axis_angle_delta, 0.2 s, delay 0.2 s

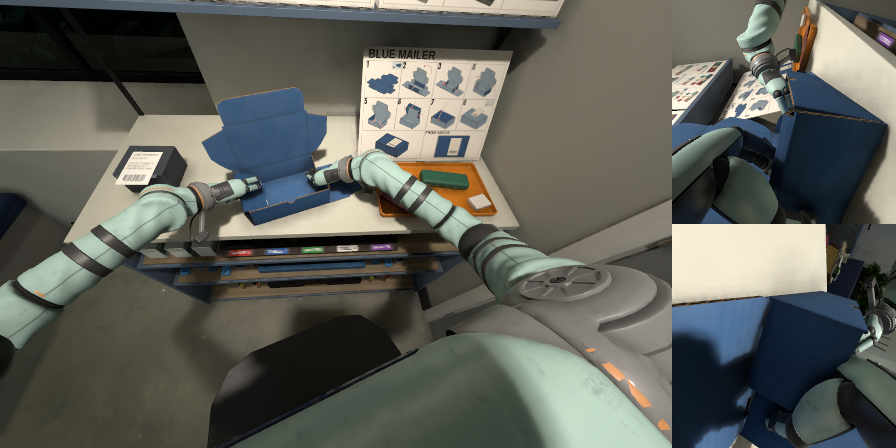R 586 -171 31, 85 9 -52, -15 99 -7, 0, tips 13 34 104, 18 44 106, 5 42 105. L 565 25 49, 56 -27 -79, -2 94 -34, 41, tips 13 -13 104, 18 -68 106, 3 -66 105. Base. Camera 137 -29 530, 46 -23 -86, -37 -93 6

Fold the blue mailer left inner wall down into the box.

right position: 0.1 0.0 -0.4; rotation: 0.04 -0.88 0.47 0.4; thumb: 0.3 2.6 -1.4; index: -0.2 -2.0 -1.1; middle: 0.0 -0.7 -0.4
left position: -0.1 -0.1 -0.6; rotation: 0.79 -0.48 0.37 2.7; gripper: 3.9; thumb: 0.0 0.0 0.0; index: 0.0 -0.1 0.0; middle: 0.0 0.5 0.0
base: 0.0 0.0 0.0
